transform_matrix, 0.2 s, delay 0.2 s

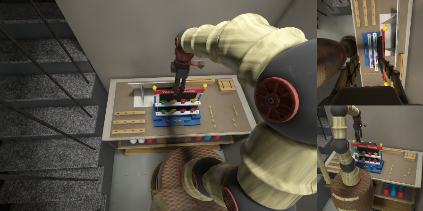R 466 23 434, 1 0 -100, 99 -12 1, 72. Base. Camera 40 183 1036, 48 -7 -88, -14 -99 0
matrix: 0.123 0.992 0.011 0.466 0.992 -0.123 0.003 0.023 0.005 0.011 -1.000 0.434; gripper: 0.072
base: 0.000 0.000 0.000

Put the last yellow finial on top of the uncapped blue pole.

matrix: 0.105 0.994 -0.003 0.406 0.994 -0.105 -0.004 -0.047 -0.004 -0.002 -1.000 0.445; gripper: 0.080
